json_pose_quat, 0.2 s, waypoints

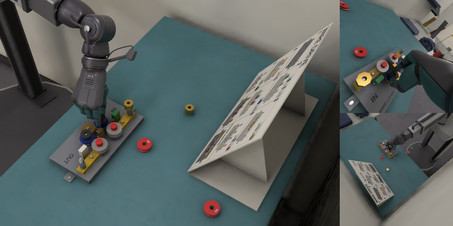R 659 -31 61, 1 1 -100, 46 -89 -1, 4, tips 15 30 122, 16 66 123, 7 32 70, -8 29 65, -17 31 57. Base. Camera 1230 -417 890, -41 48 -77, 75 66 1
{"arm": {"position": [0.659, -0.031, 0.061], "rotation": [0.005, -0.972, -0.237, -0.007], "gripper": 0.004, "thumb": [0.015, 0.030, 0.122], "index": [0.016, 0.066, 0.123], "middle": [0.007, 0.032, 0.070], "ring": [-0.008, 0.029, 0.065], "little": [-0.017, 0.031, 0.057]}, "base": [0.000, 0.000, 0.000]}

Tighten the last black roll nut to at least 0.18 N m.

{"arm": {"position": [0.660, -0.031, 0.061], "rotation": [-0.001, -0.998, -0.062, 0.001], "gripper": 0.000, "thumb": [0.018, 0.046, 0.116], "index": [0.018, 0.047, 0.118], "ring": [-0.009, 0.029, 0.063], "little": [-0.017, 0.031, 0.058]}}
